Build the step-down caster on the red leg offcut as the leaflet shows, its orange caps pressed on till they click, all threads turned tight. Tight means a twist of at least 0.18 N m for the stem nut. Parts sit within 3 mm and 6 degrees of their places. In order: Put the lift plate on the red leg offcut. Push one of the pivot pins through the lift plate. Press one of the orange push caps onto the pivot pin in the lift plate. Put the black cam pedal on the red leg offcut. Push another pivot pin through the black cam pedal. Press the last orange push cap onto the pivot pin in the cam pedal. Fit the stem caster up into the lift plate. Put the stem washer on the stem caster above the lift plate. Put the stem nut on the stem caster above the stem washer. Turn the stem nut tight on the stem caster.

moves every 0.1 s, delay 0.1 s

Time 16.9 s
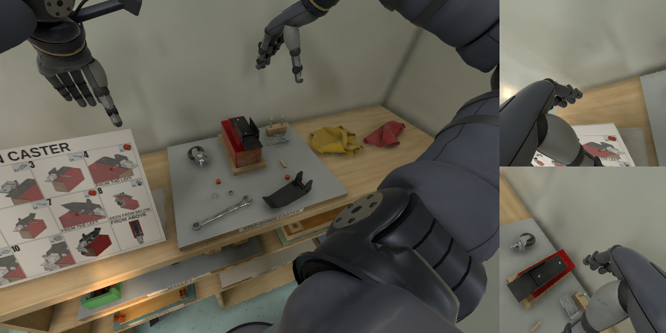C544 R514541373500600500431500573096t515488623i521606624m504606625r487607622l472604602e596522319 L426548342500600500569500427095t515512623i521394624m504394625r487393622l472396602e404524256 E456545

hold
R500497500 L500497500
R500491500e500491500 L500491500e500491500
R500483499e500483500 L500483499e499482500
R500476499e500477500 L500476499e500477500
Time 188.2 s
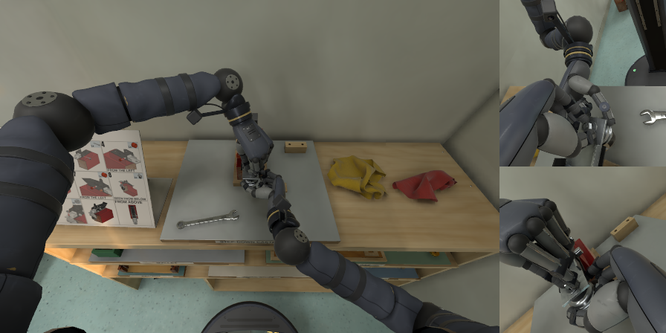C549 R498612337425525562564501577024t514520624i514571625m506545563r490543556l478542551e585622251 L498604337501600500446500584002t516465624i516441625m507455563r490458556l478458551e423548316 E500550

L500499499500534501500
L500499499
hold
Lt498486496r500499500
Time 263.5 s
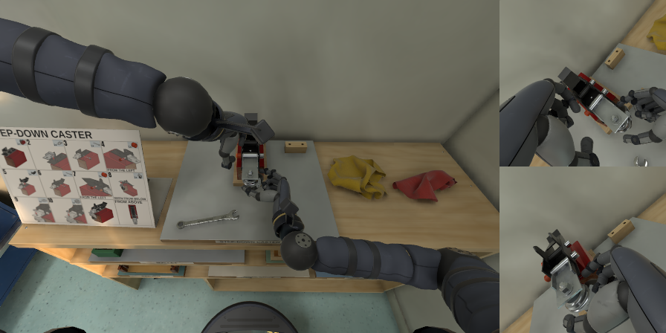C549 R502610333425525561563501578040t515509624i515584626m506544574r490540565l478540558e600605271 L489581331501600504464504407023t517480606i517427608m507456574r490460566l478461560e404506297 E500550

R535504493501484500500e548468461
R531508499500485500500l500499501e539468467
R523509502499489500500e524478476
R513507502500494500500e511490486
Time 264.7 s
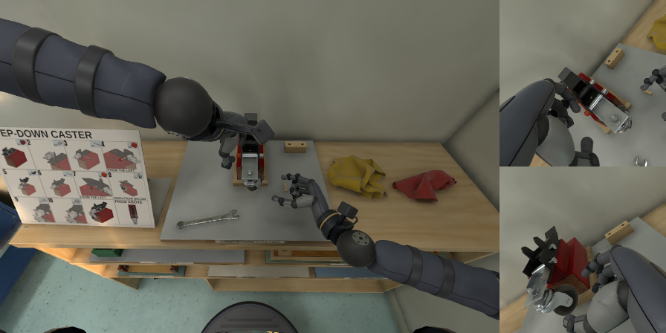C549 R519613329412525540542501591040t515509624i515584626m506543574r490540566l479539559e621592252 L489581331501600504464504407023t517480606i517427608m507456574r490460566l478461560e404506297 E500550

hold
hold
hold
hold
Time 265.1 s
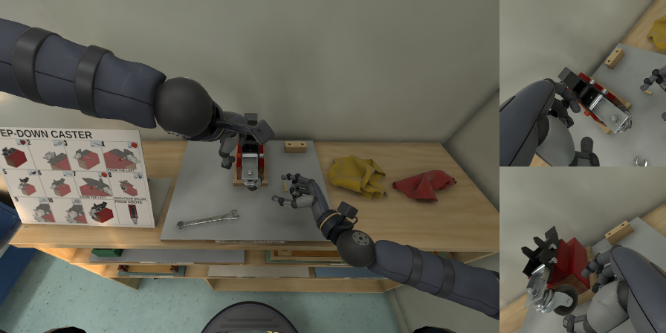C549 R519613329412525540542501591040t515509624i515584626m506543574r490540566l479539559e621592252 L489581331501600504464504407023t517480606i517427608m507456574r490460566l478461560e404506297 E500550

done
